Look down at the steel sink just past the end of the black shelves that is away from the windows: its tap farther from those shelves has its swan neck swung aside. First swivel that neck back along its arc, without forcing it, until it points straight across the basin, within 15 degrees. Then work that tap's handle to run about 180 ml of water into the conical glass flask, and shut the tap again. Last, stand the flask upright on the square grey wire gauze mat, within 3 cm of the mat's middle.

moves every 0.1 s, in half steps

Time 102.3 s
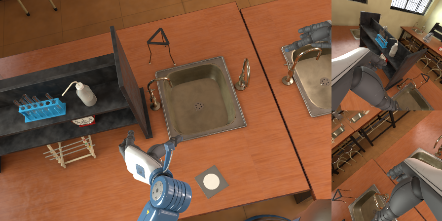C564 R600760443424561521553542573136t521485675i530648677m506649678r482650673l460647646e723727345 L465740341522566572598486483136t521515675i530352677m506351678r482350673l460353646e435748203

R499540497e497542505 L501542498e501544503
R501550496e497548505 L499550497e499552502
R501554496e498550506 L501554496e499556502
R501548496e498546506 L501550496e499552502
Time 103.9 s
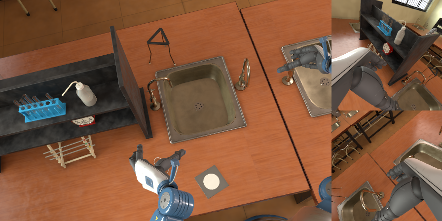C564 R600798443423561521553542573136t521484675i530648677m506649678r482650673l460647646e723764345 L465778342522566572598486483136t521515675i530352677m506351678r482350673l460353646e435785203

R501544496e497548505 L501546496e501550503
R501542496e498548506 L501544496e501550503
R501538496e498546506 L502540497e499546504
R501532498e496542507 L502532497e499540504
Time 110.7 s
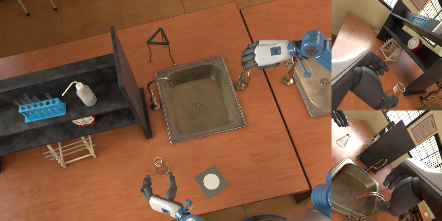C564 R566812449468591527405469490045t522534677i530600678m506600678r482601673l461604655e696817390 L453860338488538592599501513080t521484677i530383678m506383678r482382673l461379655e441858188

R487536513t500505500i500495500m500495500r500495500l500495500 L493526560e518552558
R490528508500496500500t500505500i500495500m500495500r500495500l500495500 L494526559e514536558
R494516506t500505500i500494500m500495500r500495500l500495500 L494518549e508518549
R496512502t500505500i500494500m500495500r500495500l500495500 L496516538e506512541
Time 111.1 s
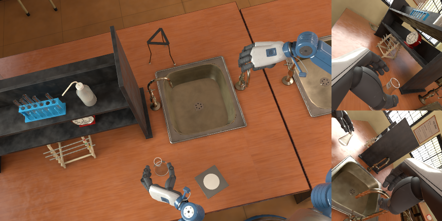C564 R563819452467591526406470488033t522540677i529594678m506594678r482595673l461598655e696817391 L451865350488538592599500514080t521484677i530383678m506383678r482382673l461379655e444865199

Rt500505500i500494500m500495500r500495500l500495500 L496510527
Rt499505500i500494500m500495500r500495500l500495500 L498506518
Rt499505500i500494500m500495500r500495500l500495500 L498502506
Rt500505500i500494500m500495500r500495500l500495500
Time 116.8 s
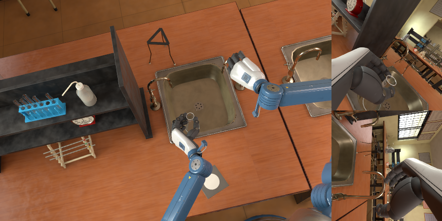C564 R558817450523563574413480544072t521520677i530613678m505614678r482614673l461617655e676812404 L492856408532538587594500465028t522460676i529410678m506410678r482415672l460412656e453856246

R521542487512472479500 L550500565500516500500e527488557
R518544488513472477500 L549500567500516500500e528486558
R519544489513472477500 L547498566500516500500e530484559
R518546491512472479500 L547498566500514500500e533482561
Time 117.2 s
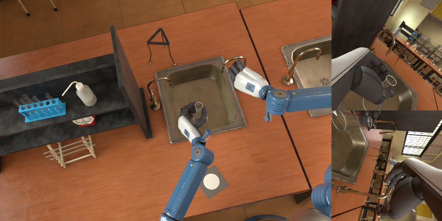C564 R561826448517552584403492525072t521520677i530613678m505614678r482614673l461617655e687815397 L503857422543538582589500454028t522460676i529410678m506410678r482415672l460412656e458853257

R518546491512472479500 L548500564500514500500t499483495e536482561
R518548491512472479500 L550500565502514501500e535468562
R518550491513472477500 L549500567502512501500e534450564
R517550492513472477500 L549500567500510500500e540452566
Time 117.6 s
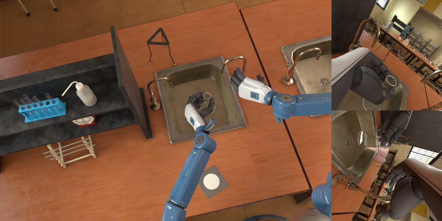C564 R564835447508542590400507506072t521520677i530613678m505614678r482614673l461617655e697817389 L514858436551537577584500445029t521460676i529410678m506410678r482415672l460412656e465846269

R517554492512472479500 L547498566500510500500e547466563
R516558494512472479500 L548502564500508500500e556480564
R515564496512472479500 L550504565e566488566
R513574499513472477500 L550502565500502500500e573494567
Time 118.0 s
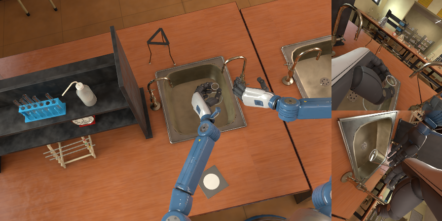C564 R566847447496533594403523488072t521520677i530613678m505614678r482614673l461617655e705818382 L524859449556537574580500440029t521460676i529410678m506410678r482415672l460412656e475840281

R511586502512472479500 L548504564e577494564
R507582504511476481500 L541504554e571496555
R505570503508482484500 L534502542e562496544
R502550501505486489500 L521500529e550498534
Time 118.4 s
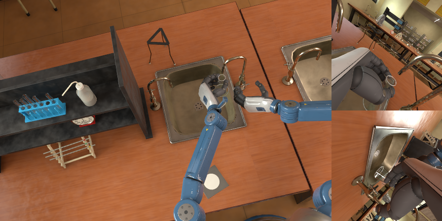C564 R567863448485526595411538475072t521520677i530613678m505614678r482614673l461617655e708816379 L533860461557537573579500439029t521460676i529410678m506410678r482415672l460412656e488839291

R501532498502490494500 L515500517e538500526
R501514498 L507500507e524502514
Le515500510
R499496497500500500500 L499496497502498501500
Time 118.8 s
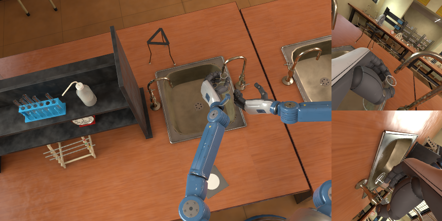C564 R567868448481526595413541472072t521520677i530613678m505614678r482614673l461617655e708816379 L536860464556537574579500439029t521460676i529410678m506410678r482415672l460412656e492839294

hold
hold
hold
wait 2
R498496499
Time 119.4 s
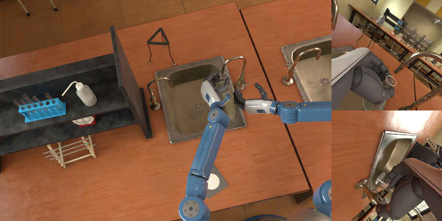C564 R567868448481526595413541472072t521520677i530613678m505614678r482614673l461617655e708816379 L535860464556537574580500440029t521460676i529410678m506410678r482415672l460412656e492839294

hold
hold
R501496498
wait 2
R497500512t500505500i500497500m500496500r500497500l500498500 L499496494
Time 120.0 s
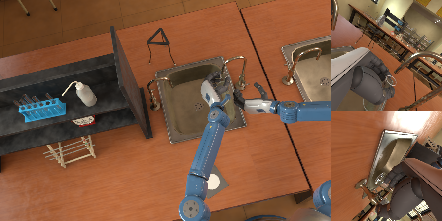C564 R567868449481526595413541472071t521520677i530613678m505613678r482614673l461617655e708816379 L535860464556537574580500440029t521460676i529410678m506410678r482415672l460412656e492839294

R494504527t500506500i500495500m500495500r500495500l500496500 L496496492
R493508536t500506500m500495500r500495500 L494496491
R495508535t500504500i500495500m500495500r500495500l500496500 L496498492
R496506527t500504500i500495500m500495500r500495500l500496500 L497496493
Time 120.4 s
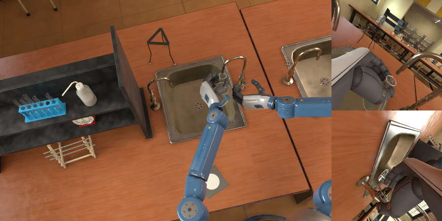C564 R565870456482526595413541472058t522527677i530607678m505607678r482607673l461612655e705816382 L534860463556537574580500440029t521460676i529410678m506410678r482415672l460412656e491839293

R498502518t500504500m500495500r500495500l500496500 L499496494
Rt500504500i500496500m500495500r500495500l500496500
Rt500504500i500496500m500495500r500495500l500496500
R499496497t500504500i500496500m500495500r500495500l500496500
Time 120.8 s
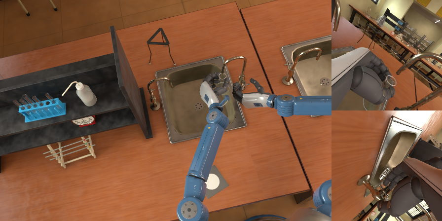C564 R565870458481526595413541472048t522532677i530601678m505601678r482601673l461607655e705816383 L534860463556537574580500440029t521460676i529410678m506410678r482415672l460412656e490839293

Rt500504500i500496500m501500500r500495500l500496500
Rt499505500i500496500m500501500r500495500l500496500
Rt499505500i500496500r500495500l500496500
Rt500505500i500495500r500495500l500495500
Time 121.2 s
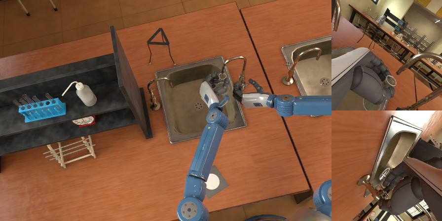C564 R565870458481526595413541472040t521537677i530597678m505601678r482594673l461602655e704816383 L534860463556537574580500440029t521460676i529410678m506410678r482415672l460412656e490839293

Rt500505500i500495500r500495500l500495500
Rt500505500i500495500r500495500l500495500
Rt500505500i500494500r500495500l500494500
Rt500505500i500494500r500495500l500494500
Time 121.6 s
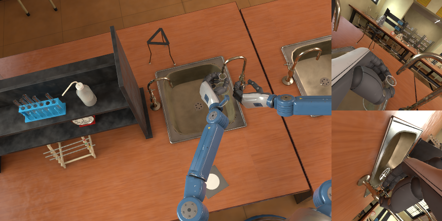C564 R565871458481526595413541472032t521543677i530594679m505601678r482588673l461595655e704816383 L534860463556537574580500440029t521460676i529410678m506410678r482415672l460412656e490839293

Rt500505500i499493500r500495500l500494500 Lt500483496i500512496r500501500
Rt500505500i499492499r500495500l500494500
Rt500505500i499490499r500495500l500494500
Rt500505500i500489499r500495500l501494500
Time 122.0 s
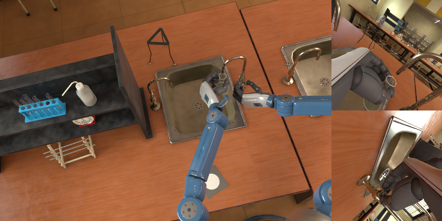C564 R565871458481526595413541472026t521549677i530591680m505601678r482582673l460587655e704816383 L534860463556537574580500440029t520461676i530411678m506410678r482414672l460412656e490839293

Rt500505500r500495500l501494500
Rt500506500i499488498r500495500l500494500
Rt501506500i499487498r500495500l500494500
Rt501507499i499486498l500495500
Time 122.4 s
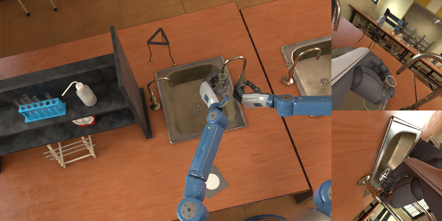C564 R565871458481526595413541472021t520552678i531587681m505601678r482575673l461579655e704816383 L534860463556537574580500440029t520461676i530411678m506410678r482414672l460412656e490839293

Rt501504499m500499500r500501500l500499500
Rt502510496i498487495m500497499r500509500l500508500
Rt503517494i498484494m501496499 Lt502482496i500510497r501502499
Rt503522492i497482493m501495498
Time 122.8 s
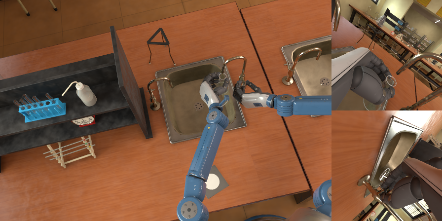C564 R565871458481526595413541472018t520554677i531586680m506600678r482583673l461585655e704816383 L534860463556537574580500440029t521461677i530411678m506410678r483415672l460412656e490839293

Ri498481494
Rt503514496i498484495m500497499
L502494494
hold
hold
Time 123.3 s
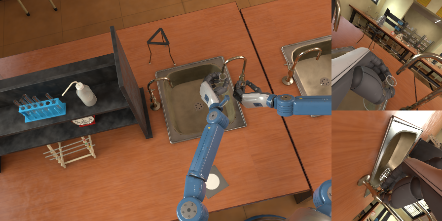C564 R565871458481526595413541472017t520554677i531587681m505599677r482584673l461586656e704816383 L534860463556537574580500440029t521461677i530411678m506410678r483415672l460412656e490839293

hold
R502494497505496486500t503517494i498482494
R501494496506492473500t503514496i498484495
R501496496509490465500t503515495
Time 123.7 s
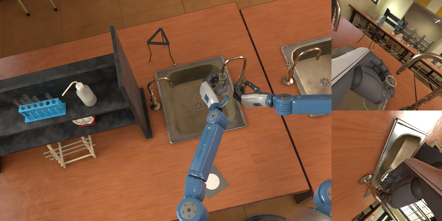C564 R565871458481526595420551470017t521554677i532587681m505600677r482584673l461586656e703814384 L534860463556537574580500440029t521461677i530411678m506410678r483415672l460412656e490839292

R501496496509492465500t503516494i498481494 Lr500501500
R501496496507492464500t503519493m500496499
R502496497506492466500i497480493
R502496497506490466500
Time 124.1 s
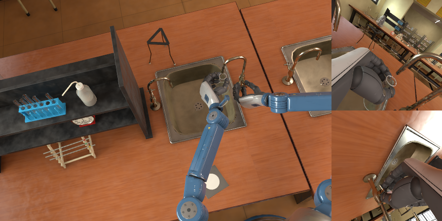C564 R564871458481526595437571468016t519555676i531587680m505599677r482584673l461586656e698813389 L534860463556537574580500440029t521461677i530411678m506410678r483415672l460412656e490839293

R503496495506492466500m501496499
R503494495507492464500
R502494497509492465500
R503494495509492465500
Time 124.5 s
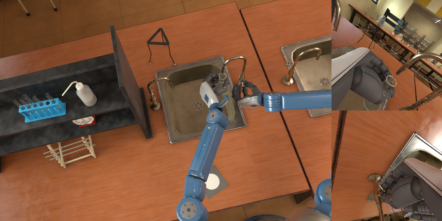C564 R564871458480526595459585468016t518555676i530587680m505600678r482584673l461586656e692813393 L534860463556537574580500440029t521461677i530411678m506410678r483415672l460412656e490839292

R503494495509492465500
R503496495509492465500t507518495
R503494495508494467500
R505494496505498479500
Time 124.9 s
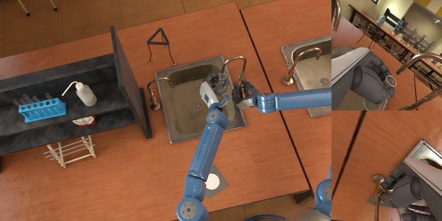C564 R564871458480526595482594470016t518555677i530587680m505600678r482584673l461586656e686815398 L534860463556537574580500440029t521461677i530411678m506410678r483415672l460412656e490839292

hold
R507494497501502498500
hold
hold
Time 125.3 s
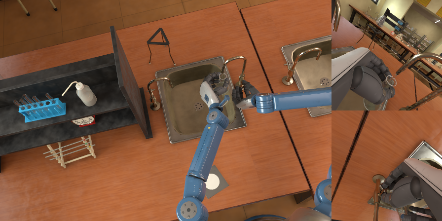C564 R564871458481526595483594471016t518555677i530587680m505600678r482584673l461586656e684815399 L534860463556537574580500440029t521461677i530411678m506410678r483415672l460412656e490839292

hold
Lt502481495
hold
hold
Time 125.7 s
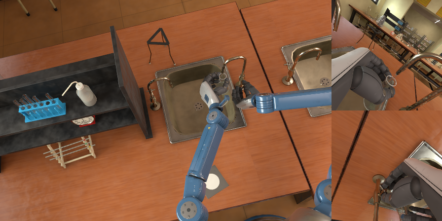C564 R564871458481526595483594471016t518555677i530587680m505600678r482584673l461586656e684815399 L534860463556537574580500440029t521461677i530411678m506410678r483415672l460412656e490839293

hold
Rt508518494m501494499
hold
hold
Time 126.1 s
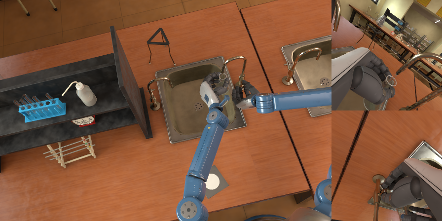C564 R564871458481526595483594471016t518555677i530587680m505600678r482584673l461586656e684815399 L534860463556537574580500440028t521461677i530411678m506410678r483415672l460412656e490839293

hold
hold
hold
hold
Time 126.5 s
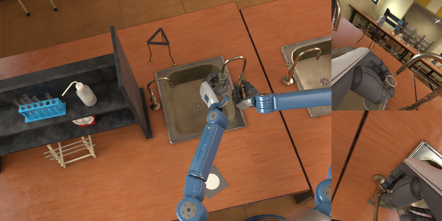C564 R564871458481526595483594471016t518555677i530587680m505600678r482584673l461586656e684815399 L534860463556537574580500440029t521461677i530411678m506410678r483415672l460412656e490839293

Rt509518494
hold
hold
hold
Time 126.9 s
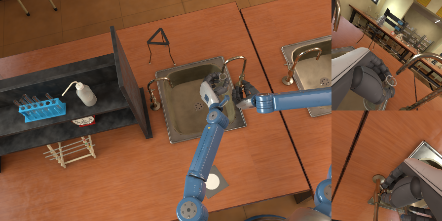C564 R564871458481526595483594471016t518555677i530587680m505600678r482584673l461586656e684815399 L534860463556537574580500440029t521461677i530411678m506410678r483415672l460412656e490839293

hold
hold
hold
hold
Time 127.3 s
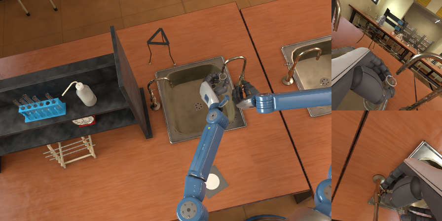C564 R564871458481526595483594471016t518555677i530587680m505600678r482584673l461586656e684815399 L534860463556537574580500440029t521461677i530411678m506410678r483415672l460412656e490839293

hold
hold
Rt510518494m500494498 Lt503481495
hold
